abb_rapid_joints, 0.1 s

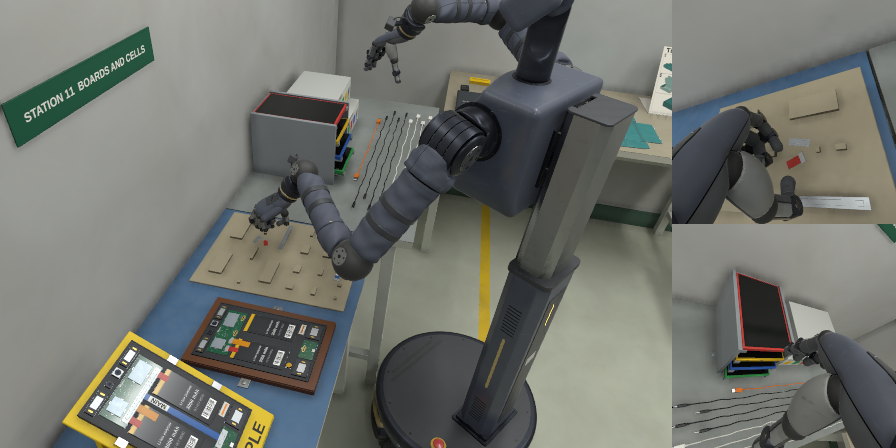R joints 109 27 -85 110 -106 93 -98, 504 -38 428, 0 0 -100, 100 0 0, 96, tips 15 -12 123, 21 106 124, 4 106 125, -13 107 122, -28 104 102. L joints 13 32 -18 101 4 -90 78, 518 358 56, 4 -10 -99, -52 -85 7, 18, tips 16 -23 107, 17 -68 108, 7 -44 74, -10 -40 66, -22 -39 60. Torso joints 737. Base. Camera -428 1020 957, 57 -55 -61, -67 -74 5
T_ROB_R: MoveAbsJ [109.1,27.0,-84.6,110.2,-105.9,92.8,-98.0], vmax, fine, tool0;
T_ROB_R: g_MoveTo 96.0;
T_ROB_R: Set_thumb [14.9,-12.0,123.1];
T_ROB_R: Set_index [21.1,105.6,124.2];
T_ROB_R: Set_middle [3.9,106.3,125.3];
T_ROB_R: Set_ring [-12.6,106.7,121.6];
T_ROB_R: Set_little [-28.2,104.4,102.2];
T_ROB_L: MoveAbsJ [12.9,32.2,-17.5,100.7,3.5,-90.3,77.7], vmax, fine, tool0;
T_ROB_L: g_MoveTo 18.3;
T_ROB_L: Set_thumb [16.2,-22.8,106.6];
T_ROB_L: Set_index [17.0,-68.4,108.0];
T_ROB_L: Set_middle [6.5,-43.9,73.8];
T_ROB_L: Set_ring [-9.9,-39.9,66.0];
T_ROB_L: Set_little [-21.6,-39.0,59.6];
Set_torso [737.4];
Set_base [0.0,0.0,0.0];

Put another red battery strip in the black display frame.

T_ROB_L: MoveAbsJ [13.1,29.4,-18.2,96.3,-3.1,-88.3,84.0], vmax, fine, tool0;
T_ROB_L: g_MoveTo 16.7;
T_ROB_L: Set_thumb [16.8,-23.9,105.6];
T_ROB_L: Set_index [17.5,-65.4,107.0];
T_ROB_L: Set_middle [6.5,-43.8,73.5];
T_ROB_L: Set_ring [-10.0,-40.1,65.6];
T_ROB_L: Set_little [-21.0,-38.9,58.6];
